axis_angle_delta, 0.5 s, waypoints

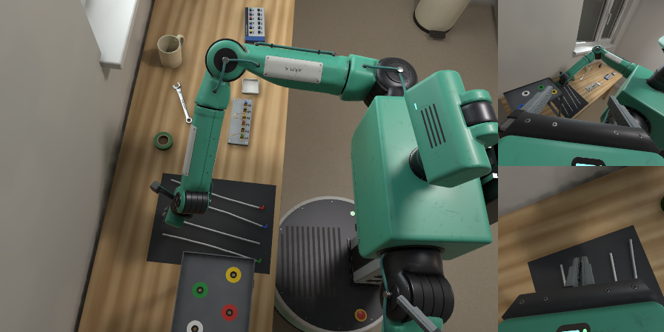R 637 -29 60, 42 -11 -90, -25 -97 0, 5. L 204 317 596, 53 -77 -35, -81 -58 6, 110. Camera 462 369 1364, -5 -40 -92, -100 -2 6

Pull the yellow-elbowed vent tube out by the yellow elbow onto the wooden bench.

right position: 0.2 0.0 -1.5; rotation: 0.68 -0.72 0.11 0.1; gripper: 0.0
left position: 0.0 0.0 0.0; rotation: 0.83 -0.55 -0.10 0.1
